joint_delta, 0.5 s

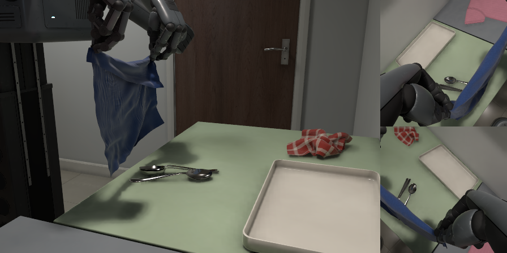R joints -5 98 14 136 95 -75 37, 417 -290 311, -36 0 -93, 91 19 -36, 0, tips 15 44 124, 24 49 124, 6 51 125, -14 43 57. L joints 50 23 -48 125 50 -111 70, 410 -63 277, -37 1 -93, -89 30 35, 0, tips 13 -41 124, 24 -48 124, 6 -49 124, -14 -43 56. Torso joints 726. Base. Camera 804 -838 333, -35 90 -26, 93 37 0

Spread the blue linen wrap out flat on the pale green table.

R600308451506399326501500t508540477i498481491m500481488r500500500 L502501501500503500501500t510461479i498520490m500516490r500500500 T499 B500500500
